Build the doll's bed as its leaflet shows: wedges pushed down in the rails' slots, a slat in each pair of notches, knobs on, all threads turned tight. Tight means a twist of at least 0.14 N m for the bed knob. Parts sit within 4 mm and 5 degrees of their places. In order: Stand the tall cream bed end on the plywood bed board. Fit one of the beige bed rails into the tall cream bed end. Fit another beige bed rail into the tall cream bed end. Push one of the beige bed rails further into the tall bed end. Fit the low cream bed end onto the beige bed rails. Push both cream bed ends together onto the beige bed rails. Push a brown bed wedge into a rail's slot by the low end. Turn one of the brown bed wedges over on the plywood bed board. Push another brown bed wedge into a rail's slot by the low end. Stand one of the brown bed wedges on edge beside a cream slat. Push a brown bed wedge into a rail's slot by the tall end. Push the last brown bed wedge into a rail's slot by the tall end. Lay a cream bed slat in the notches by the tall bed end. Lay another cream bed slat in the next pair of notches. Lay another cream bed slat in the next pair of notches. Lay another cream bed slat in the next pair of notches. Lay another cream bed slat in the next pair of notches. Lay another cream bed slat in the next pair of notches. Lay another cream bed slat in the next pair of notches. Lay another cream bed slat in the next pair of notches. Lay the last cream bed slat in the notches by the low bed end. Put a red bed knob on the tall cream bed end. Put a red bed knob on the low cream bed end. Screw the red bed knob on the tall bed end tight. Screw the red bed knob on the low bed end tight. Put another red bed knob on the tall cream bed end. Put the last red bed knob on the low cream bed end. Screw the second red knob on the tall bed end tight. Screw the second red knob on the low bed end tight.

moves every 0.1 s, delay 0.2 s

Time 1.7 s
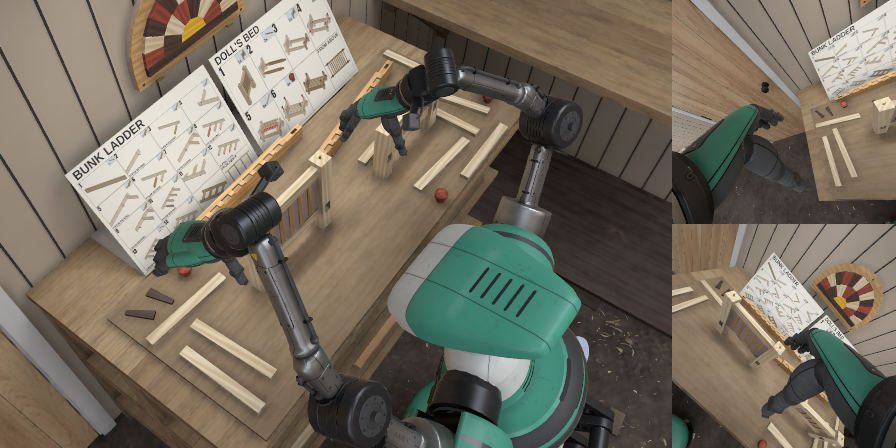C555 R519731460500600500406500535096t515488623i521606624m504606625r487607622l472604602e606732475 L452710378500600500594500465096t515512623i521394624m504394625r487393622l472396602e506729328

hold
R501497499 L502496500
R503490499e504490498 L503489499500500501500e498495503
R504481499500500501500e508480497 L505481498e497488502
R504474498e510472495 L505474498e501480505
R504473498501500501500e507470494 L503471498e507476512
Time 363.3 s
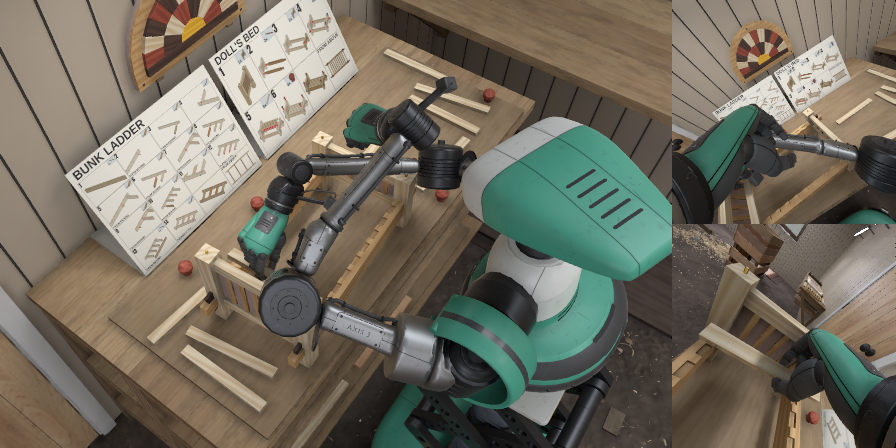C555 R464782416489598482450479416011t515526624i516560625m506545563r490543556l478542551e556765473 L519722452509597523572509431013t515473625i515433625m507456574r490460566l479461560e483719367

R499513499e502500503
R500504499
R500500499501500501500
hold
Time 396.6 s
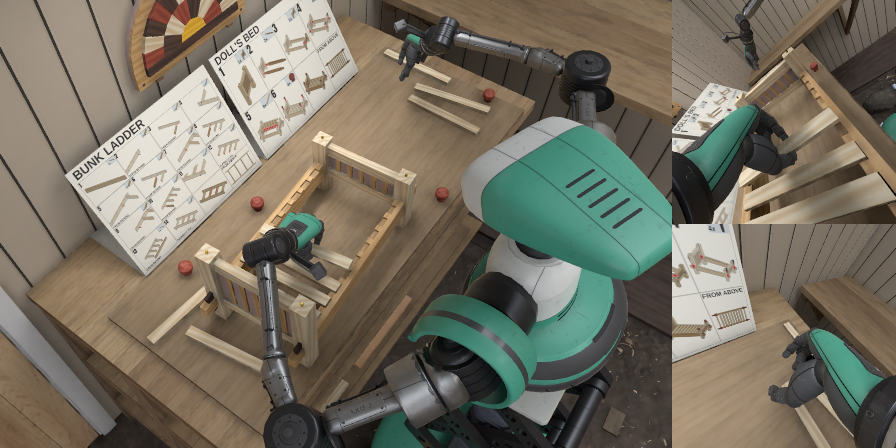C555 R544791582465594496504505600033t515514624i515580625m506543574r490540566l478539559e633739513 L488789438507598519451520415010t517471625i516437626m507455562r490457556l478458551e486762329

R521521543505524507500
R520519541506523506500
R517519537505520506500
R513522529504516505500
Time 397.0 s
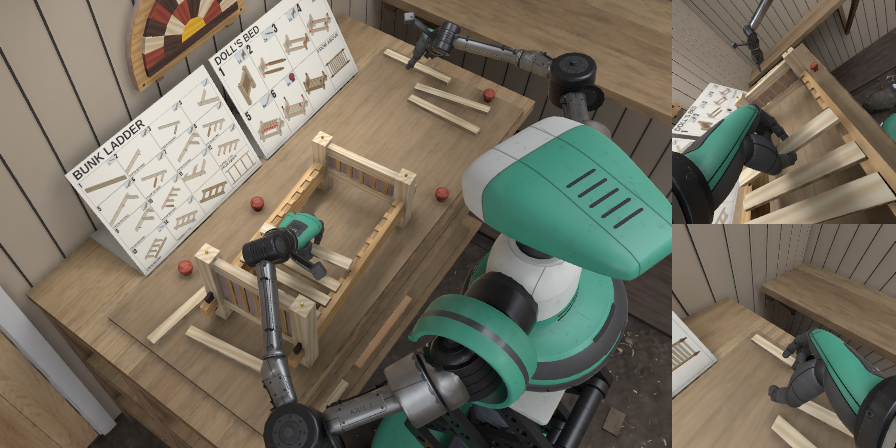C555 R552800602458589516538501593033t515514624i515580625m506543574r490540566l478539559e627742514 L488789438507598519451520415010t517471625i516437626m507455562r490457556l478458551e486762329

R509524521503512503500
R505524511502507501500
R501521504501503501500
R500512501
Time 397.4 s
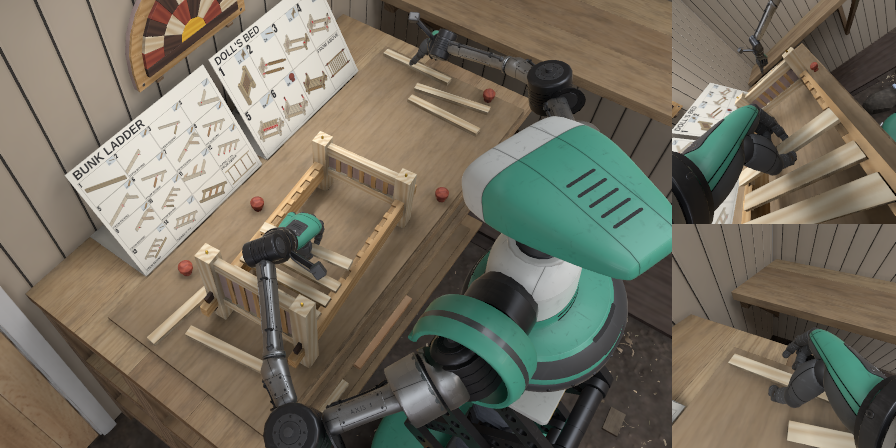C555 R558809614457585529557500582033t515514624i515580625m506543574r490540566l478539559e617747514 L488789438507598519451520415010t517471625i516437626m507455562r490457556l478458551e486762329

R500504500
hold
hold
Lt499486497
hold
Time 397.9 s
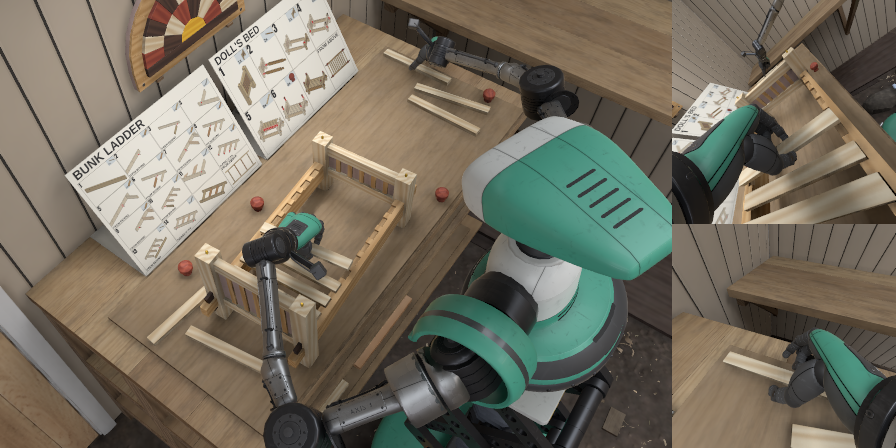C555 R558814614457585530558500582033t515514624i515580625m506543574r490540566l478539559e614750514 L488789438507598519451520415010t517471625i516437626m507455562r490457556l478458551e486762329

hold
hold
hold
R500499500
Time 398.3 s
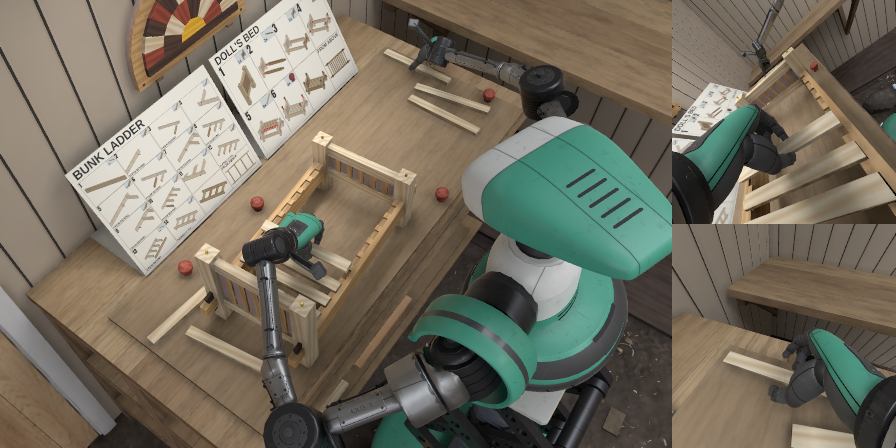C555 R558814614457585530558500582033t515514624i515580625m506543574r490540566l478539559e614750514 L488789438507598519451520415010t515471625i516437626m507455562r490457556l478458551e486762329

hold
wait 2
R500507500t500505500i500495500 L500503500501500501500
R501513501 L500507500501500502500t502486496i502514496
R501513501i500495500 L500509500500500502500
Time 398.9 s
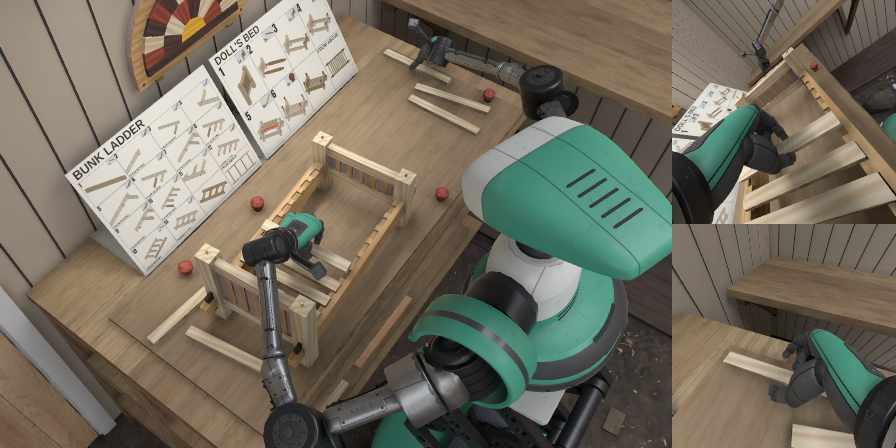C555 R558814614457585530558500582033t515514624i515580625m506543574r490540566l478539559e614750514 L488789438507598519451520415010t515471625i516437626m507455562r490457556l478458551e486762329

R501506501t500504500i500495500 L500508500
R500502500i500495500 L502506499
R500500500t500503500i500495500 L503504497
Rt500503500i500495500 L502503498499500499500
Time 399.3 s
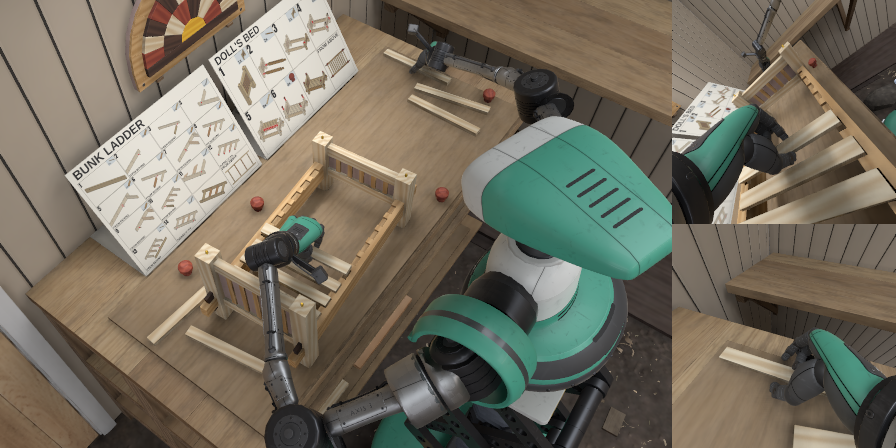C555 R558819615457585530558500582024t515519624i515574625m506543574r490540566l478539559e612753513 L488793438505598519451519415010t516471625i516437626m507455562r490457556l478458551e486763329

Rt500503500i500495500 L500503499498501497500
Rt500503500i500495500 L499502498
Rt500503500i500495500 L498501496498500500500
Rt499503500i500494500 L499501497496500502500
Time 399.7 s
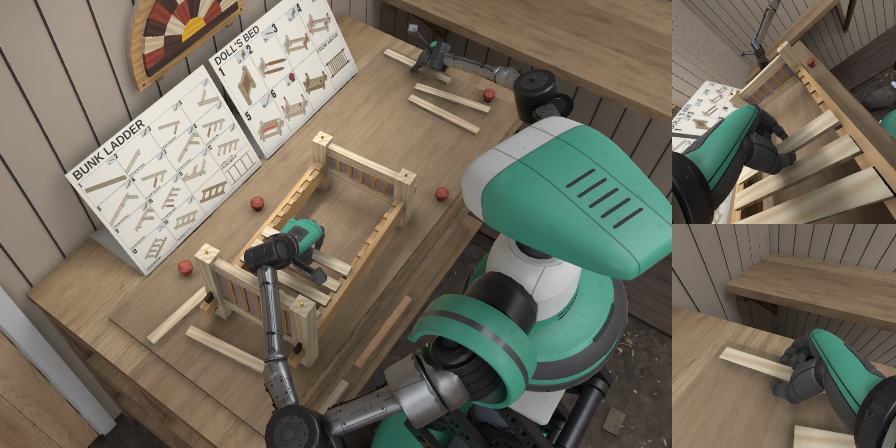C555 R558819615457585530558500582018t516523624i515568626m506543574r490540566l478539559e611753513 L488794438507598518451519415010t516470625i516436626m507455562r490457556l478458551e487763329

Rt499503500i500494500 L500501500494500504500
Rt499504501i500494500 L500502502492500505500
Rt500504500i501493499 L501502502492500505500
Rt500502500i500496499 L501501501495500503500
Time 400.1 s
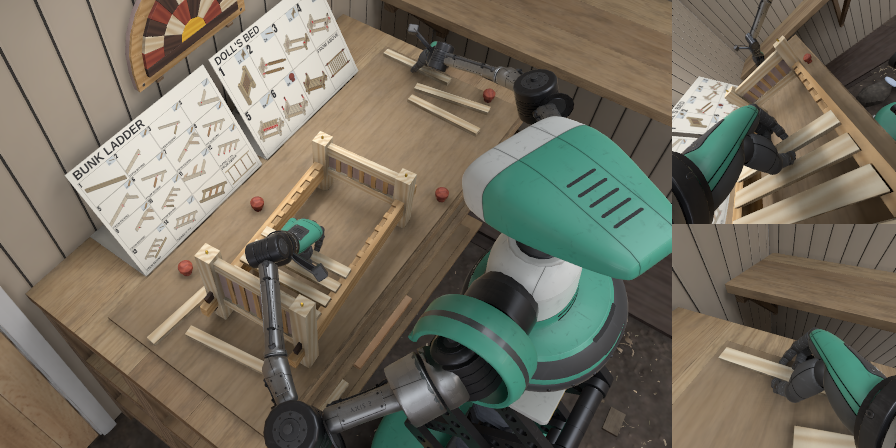C555 R558819615457585530558500582013t515525624i515563626m506543574r490540566l478539559e611753513 L488795437504599512450512414009t516469625i516436626m507455562r490457556l478458551e486762330

Rt500506498i501492497m500500499r500500499l501500499 L500500501498500501500
Rt501511497i502488496m500500497r500500497l501500497 L500500500
Rt501510497i502489496
Rt500506498i501494498m500500497r500500497
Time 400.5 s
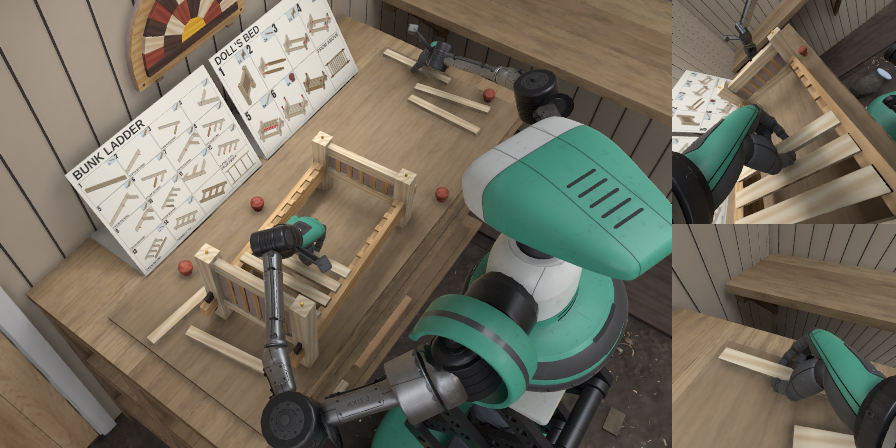C555 R558819615457585530558500582011t515526624i515561626m506543573r490540565l479539559e611753513 L488795437500600505450504414009t516470625i516436626m507455562r490457556l478458551e485762334

Rt500505499i500495499m500500497r500500497l501501498
Rm500500497l500501498
Rm500500497r500501497
Rm500500497l500501499
